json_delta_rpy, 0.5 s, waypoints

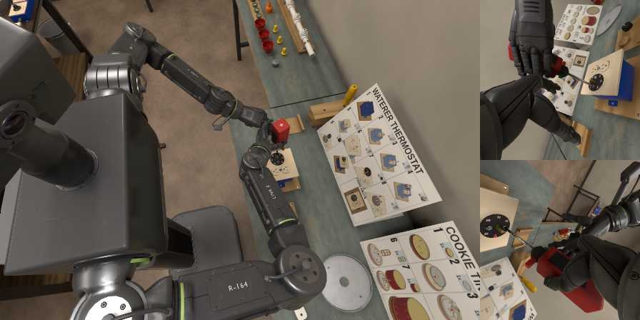R 455 185 236, 90 25 -37, -34 91 -23, 36, tips 17 12 104, 17 62 106, 2 59 107, -10 56 102, -24 83 88. L 417 260 182, 45 6 -89, -71 62 -32, 81, tips 13 11 103, 20 -89 104, 5 -89 105, -8 -34 56, -18 -33 50. Base. Camera 286 -184 953, 3 40 -92, 98 -20 -6

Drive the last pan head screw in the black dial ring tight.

{"right": {"position": {"x": 0.3, "y": -1.0, "z": -5.9}, "rotation": {"roll": -0.1, "pitch": 0.6, "yaw": 0.0}, "grip": 0.26, "thumb": {"thumb_x": -0.5, "thumb_y": 26.0, "thumb_z": -6.9}, "index": {"index_x": 0.7, "index_y": -11.5, "index_z": -2.2}, "middle": {"middle_x": 0.5, "middle_y": -9.8, "middle_z": -3.6}, "ring": {"ring_x": -0.4, "ring_y": -4.1, "ring_z": -0.7}, "little": {"little_x": 0.1, "little_y": 0.0, "little_z": 0.0}}, "left": {"position": {"x": 0.6, "y": -0.1, "z": 0.0}, "rotation": {"roll": 0.1, "pitch": 0.0, "yaw": 0.0}, "index": {"index_x": 0.1, "index_y": 0.0, "index_z": 0.2}, "middle": {"middle_x": -0.5, "middle_y": 0.4, "middle_z": 0.2}, "ring": {"ring_x": 0.0, "ring_y": 0.0, "ring_z": 0.1}, "little": {"little_x": 0.2, "little_y": 0.0, "little_z": -0.3}}, "base": {"forward": 0.0, "left": 0.1, "turn_left": 0.0}}
